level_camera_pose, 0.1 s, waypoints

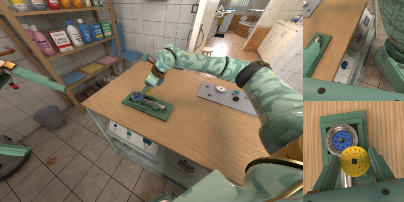R -30 340 431, -46 87 17, 36 1 93, 50. L -205 152 113, 80 60 6, -23 40 -89, 110. Base. Camera 432, 0 71 70, 100 0 0
R492585358454587517536501593050 L449538278580560506477540411110 B500500500

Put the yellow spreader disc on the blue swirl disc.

R480588357451586511522501597045
